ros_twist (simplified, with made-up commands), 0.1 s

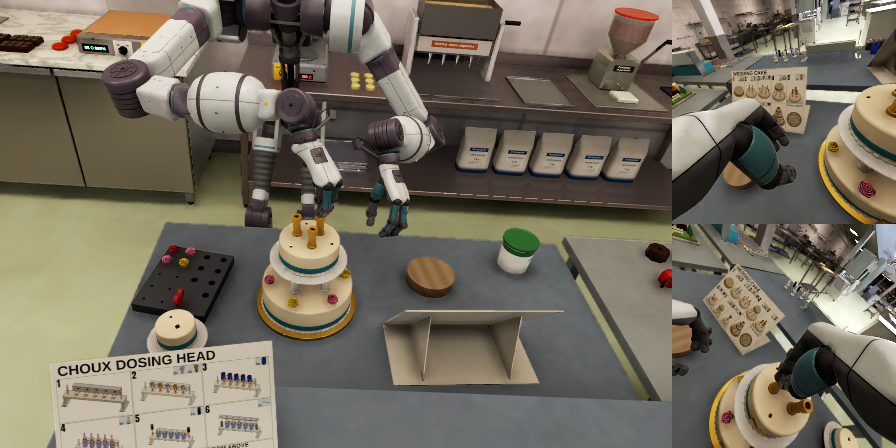R 689 175 302, 0 1 -100, 84 54 0, 0, tips 20 55 152, 30 61 154, 6 61 151. L 591 329 191, 24 -26 -94, -76 -65 -1, 37, tips 22 -29 154, 30 -87 155, 6 -87 154. Base. Camera 1684 204 1021, -79 1 -61, -5 100 8

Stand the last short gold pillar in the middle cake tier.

right_twist: {linear: {x: -0.003, y: 0.003, z: 0.021}, angular: {x: 0.00, y: 0.00, z: 0.00}}
right_gripper: {position: 0.000}
right_thumb: {thumb_x: 0.000, thumb_y: 0.000, thumb_z: 0.000}
right_index: {index_x: 0.000, index_y: 0.000, index_z: 0.000}
right_middle: {middle_x: 0.000, middle_y: 0.000, middle_z: 0.000}
left_twist: {linear: {x: 0.000, y: 0.000, z: 0.000}, angular: {x: 0.00, y: 0.00, z: 0.00}}
left_gripper: {position: 0.037}
left_thumb: {thumb_x: 0.000, thumb_y: 0.000, thumb_z: 0.000}
left_index: {index_x: 0.000, index_y: 0.000, index_z: 0.000}
left_middle: {middle_x: 0.000, middle_y: 0.000, middle_z: 0.000}
cmd_vel: {linear: {x: 0.000, y: 0.000}, angular: {z: 0.00}}
